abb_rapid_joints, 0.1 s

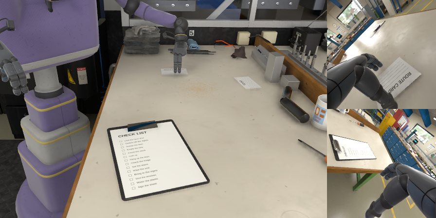R joints 70 65 -86 123 -141 66 -111, 453 -275 1053, 0 0 -100, 100 0 0, 83, tips 17 -11 104, 26 92 107, 7 92 107. L joints -3 47 5 77 84 -64 -71, 374 488 877, 1 -1 -100, -69 72 -1, 83, tips 17 11 104, 26 -92 107, 7 -92 107. Torso joints 479. Camera 1205 -492 1361, -59 64 -49, 72 69 1
T_ROB_R: MoveAbsJ [70.2,64.8,-85.7,123.3,-140.8,65.6,-110.8], vmax, fine, tool0;
T_ROB_R: g_MoveTo 82.6;
T_ROB_R: Set_thumb [16.7,-10.8,104.2];
T_ROB_R: Set_index [26.3,91.8,106.6];
T_ROB_R: Set_middle [7.2,91.7,106.6];
T_ROB_L: MoveAbsJ [-3.0,47.4,4.8,77.4,84.4,-63.6,-70.8], vmax, fine, tool0;
T_ROB_L: g_MoveTo 82.6;
T_ROB_L: Set_thumb [16.7,11.5,104.0];
T_ROB_L: Set_index [26.3,-91.6,106.7];
T_ROB_L: Set_middle [7.2,-91.6,106.7];
Set_torso [479.4];

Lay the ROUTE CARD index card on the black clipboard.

T_ROB_L: MoveAbsJ [-2.6,46.9,4.4,76.4,84.3,-63.3,-71.6], vmax, fine, tool0;
T_ROB_L: Set_thumb [17.0,11.7,103.9];
T_ROB_L: Set_index [26.3,-92.0,106.8];
T_ROB_L: Set_middle [7.2,-92.0,106.8];
